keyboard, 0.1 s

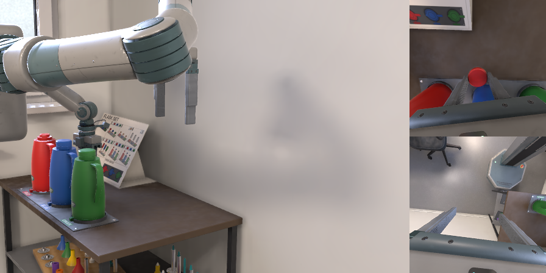R -71 180 1212, 0 100 0, -58 0 82, 128. L -456 536 1937, 1 100 0, 74 0 -67, 56. Base. Camera 626, 0 19 98, 100 -2 0

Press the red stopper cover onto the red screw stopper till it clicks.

L> a2 r24 q2 x10
